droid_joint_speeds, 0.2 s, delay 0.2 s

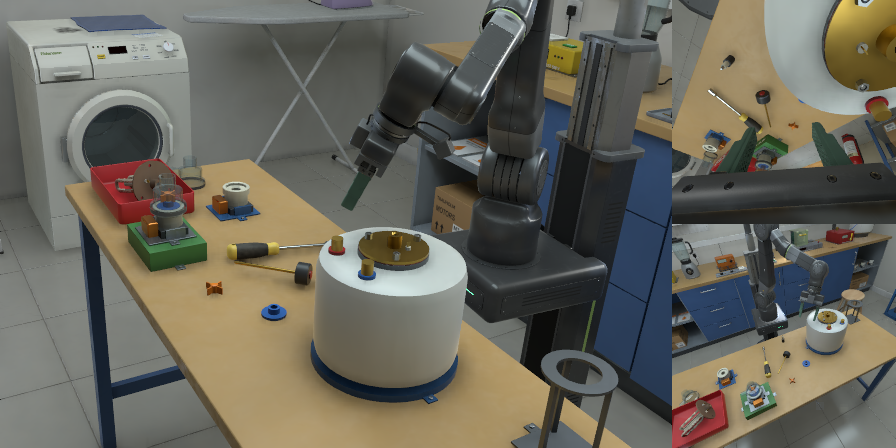R joints -38 21 90 -26 73 84, 489 143 241, 23 -35 -91, 63 77 -13, 66. Torso joints 374. Camera 1012 1150 698, -40 -82 -42, -91 42 5

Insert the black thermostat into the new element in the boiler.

[0.12, -0.03, 0.32, -0.61, -0.23, -1.29, 0.40, 0.000]
